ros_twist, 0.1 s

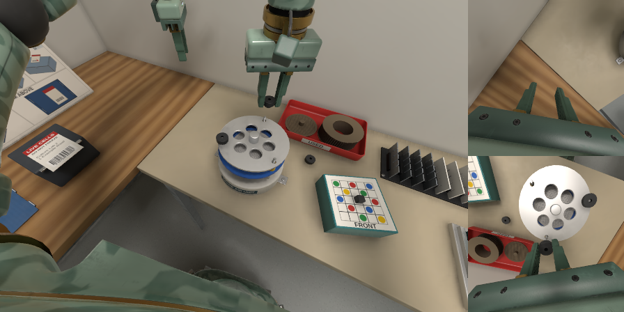R 515 40 174, -1 1 -100, -34 94 1, 24. L 661 316 167, 1 0 -100, -93 -36 -1, 37. Base. Head 17 56. Camera 205 22 408, 54 17 -83, 30 -95 0

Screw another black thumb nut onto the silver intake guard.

right_twist: {linear: {x: 0.000, y: 0.000, z: 0.000}, angular: {x: 0.00, y: 0.00, z: 0.00}}
right_gripper: {position: 0.009}
left_twist: {linear: {x: 0.000, y: 0.000, z: 0.000}, angular: {x: 0.00, y: 0.00, z: 0.00}}
left_gripper: {position: 0.037}
cmd_vel: {linear: {x: 0.000, y: 0.000}, angular: {z: 0.00}}
head: {pan: 0.00, tilt: 0.00}
